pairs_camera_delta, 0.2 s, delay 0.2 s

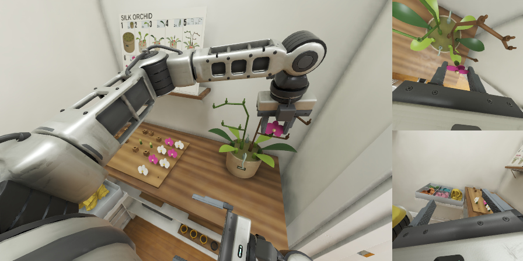R -16 214 290, -94 -21 27, 31 -83 46, 110. L 233 -4 391, 22 65 73, 95 3 -31, 46. Base. Head 33 35. Camera 521, 0 -82 -57

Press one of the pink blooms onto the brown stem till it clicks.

R: position x=+0 y=+0 z=+0 | L: position x=+55 y=-13 z=-8 rotation rx=-0.3 ry=+0.1 rz=+0.2 grip=-10 | base forward=+0 left=+0 turn_left=+0.0
